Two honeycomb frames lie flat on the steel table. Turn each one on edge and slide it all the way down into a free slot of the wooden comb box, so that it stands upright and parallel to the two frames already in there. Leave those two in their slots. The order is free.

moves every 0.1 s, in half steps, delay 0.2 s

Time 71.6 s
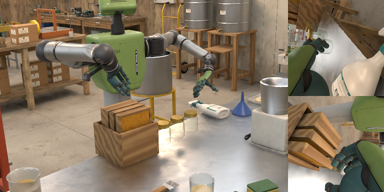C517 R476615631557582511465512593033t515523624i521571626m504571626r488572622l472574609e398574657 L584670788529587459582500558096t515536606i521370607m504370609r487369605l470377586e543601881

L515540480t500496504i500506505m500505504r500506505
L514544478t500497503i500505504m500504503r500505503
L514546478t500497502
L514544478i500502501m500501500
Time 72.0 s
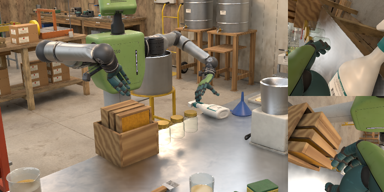C517 R476615631557582511465512593033t515523624i521571626m504571626r488572622l472574609e398574657 L585676785528587459582500558096t515532611i521375612m504375613r487374609l472384593e548602879

L512536482t500496502i500504502m500502501
L510528486t500499500i500500499m500501500
L507520490t500498502i500501501m500501501
L506516491t500501500i500498499
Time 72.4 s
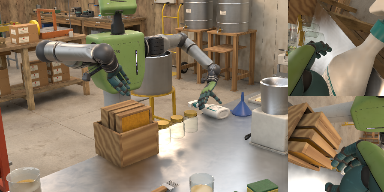C517 R476615631557582511465512593033t515523624i521571626m504571626r488572622l472574609e398574657 L588685781528587459582500558096t515529613i521379615m504378615r487378611l472384593e557605874

L504510495m500499500
Lt500501499
hold
hold
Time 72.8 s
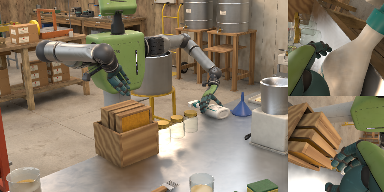C517 R476615631557582511465512593033t515523624i521571626m504571626r488572622l472574609e398574657 L590689779528587459582500558096t515528614i521379614m504378615r487378611l472384593e560606872

Lt500495503i500505504m500505504r500504503l500505504
hold
Li500506504m500506504r500504503l499505504
Li500507504m500506503r500504503l499506504
Lt500498501i500506504m500506503r500504503l499507505
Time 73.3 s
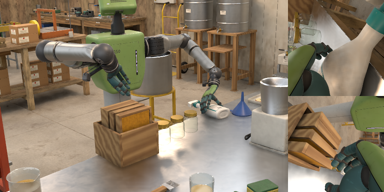C517 R476615631557582511465512593033t515523624i521571626m504571626r488572622l472574609e398574657 L590689779529587459582500558096t515524616i521383618m504382619r488381614l473391599e560606872

Lt500498501i500505503m500505503r500504503l500505503
Lt500496502i500506503m500504503r500505503l500504502
Lt500496503i500503502m500504503r500505503l500502501
Lt500496502m500505502r500505503l500499499
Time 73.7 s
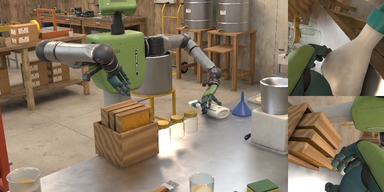C517 R476615631557582511465512593033t515523624i521571626m504571626r488572622l472574609e398574657 L590689779528587459582500557096t515521618i521389622m504389622r488386617l472399604e560606872

R500500500 Lt500495503i500502500m500506501r500505503
Lt500494503m500505501r500505502l500497499
Lm500502500r500505501l500497499
Lt500494502i500499499r500505500l500495497
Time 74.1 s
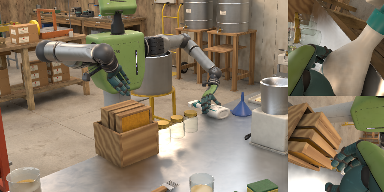C517 R476615631557582511465512593033t515523624i521571626m504571626r488572622l472574609e398574657 L589689779528587459582500558096t515516621i521391622m504394625r488392621l472399604e560606872

Lt500499500i500498499r500503500l500497498
Lt500487503i500504501m500505501l500501501
Lt501474505i500512504m500509502r500504501l500502501
Lt501464504i500517505m500512502r500506501l500502501
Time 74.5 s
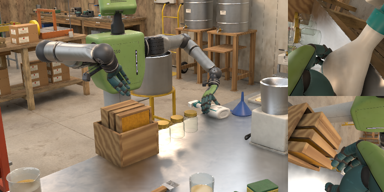C517 R476615631557582511465512593033t515523624i521571626m504571626r488572622l472574609e398574657 L590689779529587459582500558096t515512623i521390621m504395625r488397622l472397603e560606872

Lm500514501l500499499
Lt501465503i500517504m500517500r500506501l500497498
Lr501507501
Ll500497499
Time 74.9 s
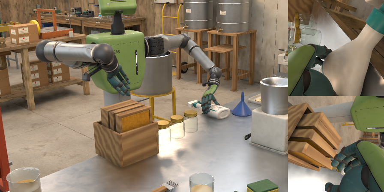C517 R476615631557582511465512593033t515523624i521571626m504571626r488572622l472574609e398574657 L590689779529587459582500557096t515508624i521394623m504395625r487397622l472398603e560606872

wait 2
L499494498
L499486496t500464503l500501501
L501478492
L501474492t496464503i499515504r500506501l500502501
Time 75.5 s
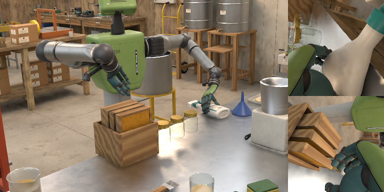C517 R476615631557582511465512593033t515523624i521571626m504571626r488572622l472574609e398574657 L590688779529587459582500557096t516509624i521395623m504396625r488398622l472394601e560605872

L500474493
L499472496t495465503l500502501
Ll500503502
hold
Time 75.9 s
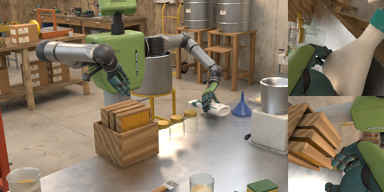C517 R476615631557582511465512593033t515523624i521571626m504571626r488572622l472574609e398574657 L590684777529587459582500557096t517509624i521394623m504396625r487398622l473398604e560605872

hold
L499490491503498505500
L497482482505494511500
L499478474507492517500t495465502r501506501
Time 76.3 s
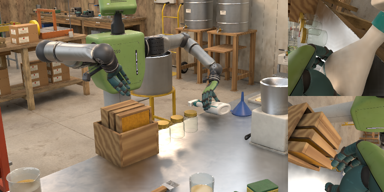C517 R476615631557582511465512593033t515523624i521571626m504571626r488572622l472574609e398574657 L590683777529587459582500558096t516508624i521395624m504396625r487399622l473401605e559604872

L498476470511490522500
L499472464513488525500
L498472462513486525500
L498472462513486525500
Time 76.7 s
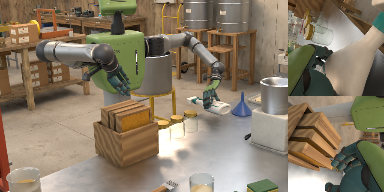C517 R476615631557582511465512593033t515523624i521571626m504571626r488572622l472574609e398574657 L589679772520592465578506562096t515508624i521395624m504396625r488399622l473401605e565602868

L499472461513488525500
L499474461513488525500
L500476463513488525500
L499476461511486526500t499466503i499514503m501516501
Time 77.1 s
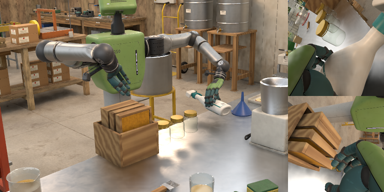C517 R476615631557582511465512593033t515523624i521571626m504571626r488572622l472574609e398574657 L589674764505597476569514571096t514508624i521395624m504396625r488399622l473401605e574601861

L499476461511486526500
L499478461513488525500
L499480461512488523500
L499482461513486525500t501465503i499513503
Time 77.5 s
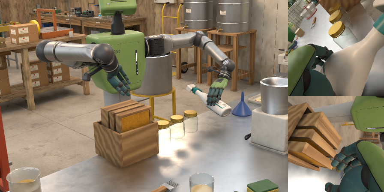C517 R476615631557582511465512593033t515523624i521571626m504571626r488572622l472574609e398574657 L588670756488598485558519579096t513509624i521396624m504396625r488399622l473401605e581600853

L500484463513486525500
L500486463513488525500
L499488464511488526500
L499488461511486526500
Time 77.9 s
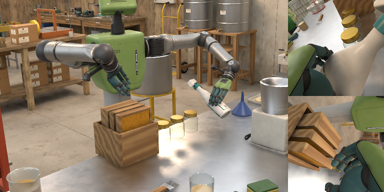C517 R476615631557582511465512593033t515523624i521571626m504571626r488572622l472574609e398574657 L587667748471595492546521586096t513509624i521396624m504396626r488399622l473401605e587600844

L499490461513486525500t502466503i499513503r501507501
L500490463513488525500
L500492463512488523500
L500494463512488523500e516498457
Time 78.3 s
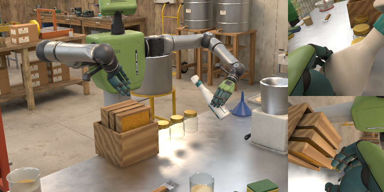C517 R476615631557582511465512593033t515523624i521571626m504571626r488572622l472574609e398574657 L586666740454589497533521592096t513508624i521395624m504396626r487399622l473401605e592600835

L499498461513486525500
L500500463511486526500t503466503
L499504464511486526500
L500506463513488525500e509522461
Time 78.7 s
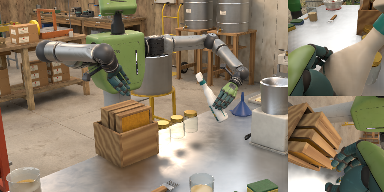C517 R476615631557582511465512593033t515523624i521571626m504571626r488572622l472574609e398574657 L586665732438579500521517596096t513508624i521395624m504396626r487399622l473401605e595600826

L499506464513488525500e507528465
L497508465513488525500e504528468
L499508464512486523500t504466503i499512502m500516500e502528469
L498508467511488522500e501530474
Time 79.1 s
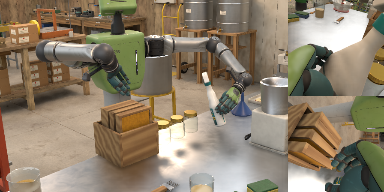C517 R476615631557582511465512593033t515523624i521571626m504571626r488572622l472574609e398574657 L585667724424565500509510599096t513508624i520395624m504396626r487399622l473401605e597604817

L499508471510490520500e499532478
L499504478507492517500e498526484
L500502486505494511500e499518491
L500498493502496506500
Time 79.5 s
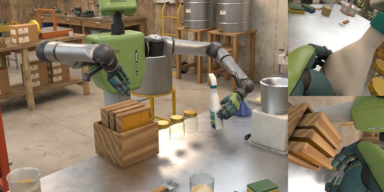C517 R476615631557582511465512593033t515523624i521571626m504571626r488572622l472574609e398574657 L584668716414551498499502600096t515508624i520395623m503396625r487399622l473401605e598611811

hold
Lt502467503r501508501
hold
L500498500
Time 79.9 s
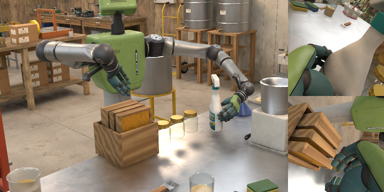C517 R476615631557582511465512593033t515523624i521571626m504571626r488572622l472574609e398574657 L584669714412546496496500600096t515508624i519395623m503396625r487399622l473401605e597614810

L500502500
L500506500
L502506499t501468503i500512503m502517501
L502506499e497514500
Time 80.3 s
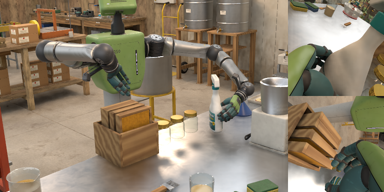C517 R476615631557582511465512593033t515523624i521571626m504571626r488572622l472574609e398574657 L584669714412547496496500600096t515508624i519395623m503396625r486400622l473401605e597614810

L500506500e497518502
L501508502e497514502
L500508500e497510500
L500508500e497510500
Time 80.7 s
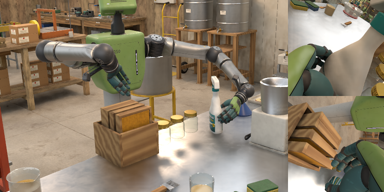C517 R476615631557582511465512593033t515523624i521571626m504571626r488572622l472574609e398574657 L584672714412547496496500600096t514508624i519395623m503396626r486400622l473401605e597617810

L500508500e497512500
L500506500e497512500
L500506500e497510500
L501508502e497510500
